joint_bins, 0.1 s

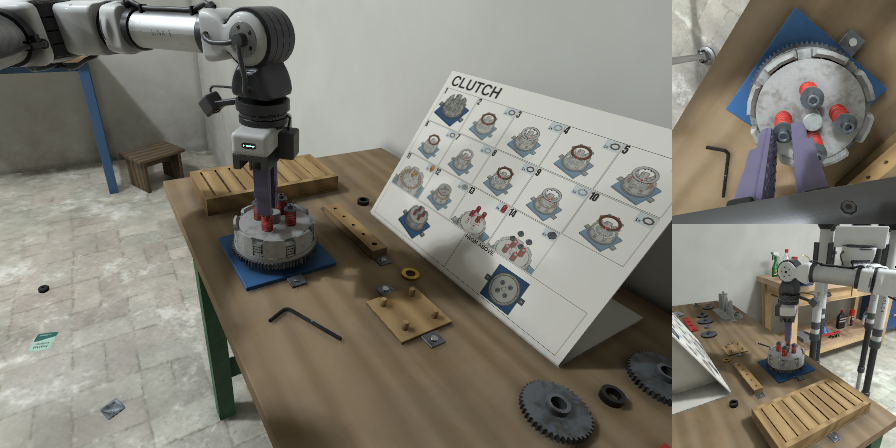R joints -31 92 85 129 -95 -92 164, 550 -208 108, 0 0 -100, 99 13 0, 15. Torso joints 618. Base. Camera 71 -459 392, 83 25 -51, 31 -95 5

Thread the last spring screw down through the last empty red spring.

128 128 128 128 128 128 110 52 128 128 128 128
